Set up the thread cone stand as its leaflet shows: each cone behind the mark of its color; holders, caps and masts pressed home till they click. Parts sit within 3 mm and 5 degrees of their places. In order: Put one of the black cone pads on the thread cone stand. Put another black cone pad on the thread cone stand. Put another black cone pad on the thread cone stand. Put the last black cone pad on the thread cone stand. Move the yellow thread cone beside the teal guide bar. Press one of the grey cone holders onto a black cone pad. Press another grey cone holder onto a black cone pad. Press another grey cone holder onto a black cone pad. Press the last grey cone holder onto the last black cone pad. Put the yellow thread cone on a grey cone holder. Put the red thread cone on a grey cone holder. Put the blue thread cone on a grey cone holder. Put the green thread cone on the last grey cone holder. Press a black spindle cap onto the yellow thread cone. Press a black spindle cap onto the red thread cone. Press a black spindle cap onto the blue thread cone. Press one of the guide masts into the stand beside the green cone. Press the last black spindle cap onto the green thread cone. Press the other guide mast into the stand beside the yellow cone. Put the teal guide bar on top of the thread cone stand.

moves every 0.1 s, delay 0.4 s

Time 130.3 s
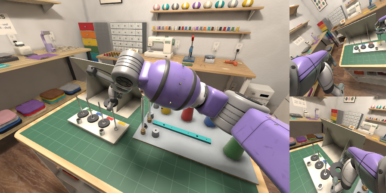C533 R465567343461592499494499600032t517515610i515579610m506545563r490543555e556548306 L382529278500600500519500402040t515491616i515416616m507457574r490460566e375530200

R500532500e504513496
R500539500
R500544499
R500542499
R500536500
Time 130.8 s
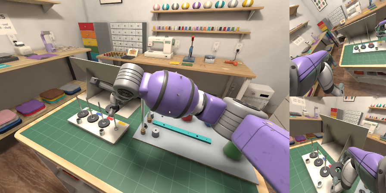C533 R465578343461592499495499600032t517515610i515579610m506545563r490543555e557555305 L382529278500600500519500402040t515491616i515416616m507457574r490460566e375530200

R500526500
R500518500
R500511500
R500508499e501500500
R500506500
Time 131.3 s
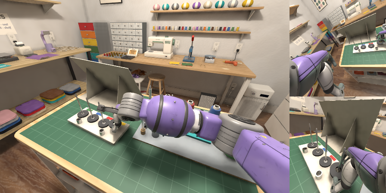C533 R465597343461592499495499600032t517515610i515579610m506545563r490543555e558564301 L382529278500600500519500402040t515491616i515416616m507457574r490460566e375530200

R500505501
R500504500
hold
hold
R500500500t500503500i500497500
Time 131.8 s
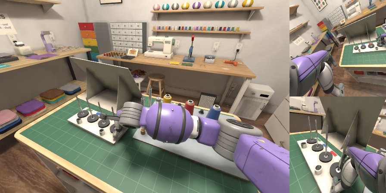C533 R465604343461592499495499600032t517515610i515579610m506545563r490543555e559566300 L382529278500600500519500402040t515491616i515416616m507457574r490460566e375530200

R500499500t500500501i500499500
R500497500t500499502i500501502
R500496500t500499502i500501503
Rt499499503i500502504
Rt500497504i500502504
Ri500502503m500499504r500499503
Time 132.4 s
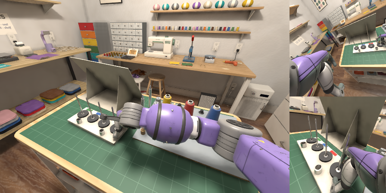C533 R465604343461592499495499600033t517514610i515580611m506545563r490543555e559566300 L382529278500600500519500402040t515491616i515416616m507457574r490460566e375530200

Rt500498502m500499506r500499505
R501499500t498498502i500502501r500498505
R503489500i500502500
R505476500
R506463500m500500502r500500502
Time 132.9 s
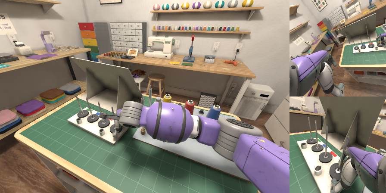C533 R465603343461592499495499600037t517511615i515582616m506544566r490542558e559566301 L382529278500600500519500402040t515491616i515416616m507457574r490460566e375530200

R505455501t500500499m500500504r500500503e503477508
R501453500m500500504r500500504e498474509
R497454500m500500503e494475508
R494461499m500500502e491479507
R493470500r500500501
